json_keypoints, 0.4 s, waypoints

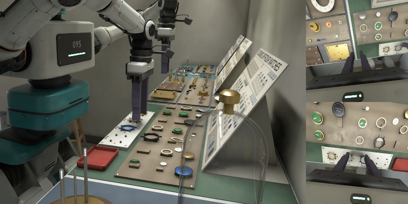R 376 -10 48, 0 0 -100, 5 -100 0, 61. L 370 291 143, 1 0 -100, 8 -100 0, 23. Base. Camera 675 -837 332, -29 92 -27, 95 31 4
{"right": {"points": [376.2, -9.9, 168.5, 373.7, 30.5, 48.4, 378.0, -50.8, 48.6]}, "left": {"points": [369.8, 291.2, 263.1, 372.2, 269.5, 143.2, 368.7, 312.8, 143.1]}, "base": [0.0, 0.0, 0.000]}

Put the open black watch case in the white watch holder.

{"right": {"points": [443.4, -95.4, 169.9, 444.8, -54.6, 49.9, 441.9, -135.9, 49.8]}, "left": {"points": [369.8, 291.1, 262.9, 372.0, 269.5, 142.9, 368.5, 312.7, 142.9]}, "base": [0.1, -0.1, 0.000]}
